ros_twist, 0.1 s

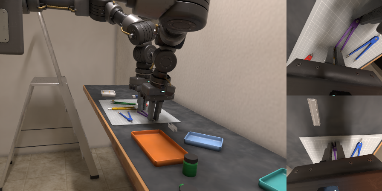R 532 -143 17, 0 18 -98, -100 0 0, 15. L 546 -37 24, 0 0 -100, -97 -25 0, 7. Base. Camera 105 -786 257, 50 84 -21, 87 -50 6

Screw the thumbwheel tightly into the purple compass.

right_twist: {linear: {x: 0.000, y: 0.000, z: 0.000}, angular: {x: 0.00, y: 0.00, z: 0.00}}
right_gripper: {position: 0.008}
left_twist: {linear: {x: 0.000, y: 0.000, z: 0.000}, angular: {x: 0.00, y: 0.00, z: 0.00}}
left_gripper: {position: 0.000}
cmd_vel: {linear: {x: 0.000, y: 0.000}, angular: {z: 0.00}}
